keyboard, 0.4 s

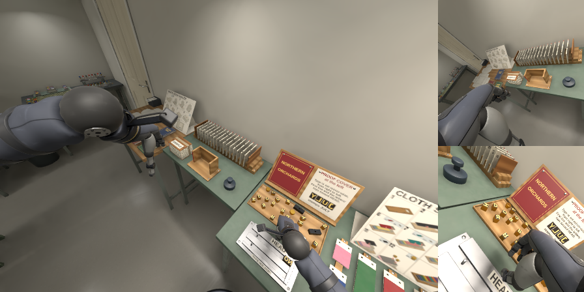R 257 699 244, 1 100 0, 40 0 92, 14, tips 15 26 124, 15 68 125, 6 43 74, -10 40 66, -21 39 60. L -182 298 307, 0 100 0, 10 0 -100, 96, tips 15 12 123, 21 -106 124, 4 -106 125, -13 -107 122, -28 -104 102. Base. Camera 1617, 0 65 76, 100 0 0

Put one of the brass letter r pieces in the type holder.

R> a17 w100 q21
